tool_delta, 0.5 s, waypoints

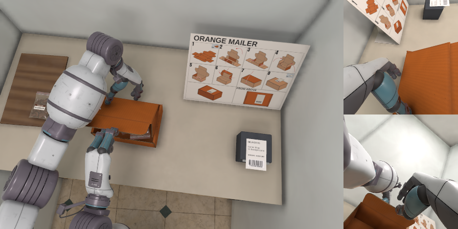R -188 734 163, 14 58 80, 10 -82 57, 15, tips 21 40 153, 29 76 154, 5 76 155. L -191 894 358, -39 82 -41, -74 -55 -40, 100, tips 21 2 154, 30 -119 155, 6 -119 154. Base. Camera 1895, 0 95 31, 100 0 0

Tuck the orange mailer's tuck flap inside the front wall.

R498499519500500499485t500508500i500493500m500488500 L499497500501501497502t503501499i500500500m500501500
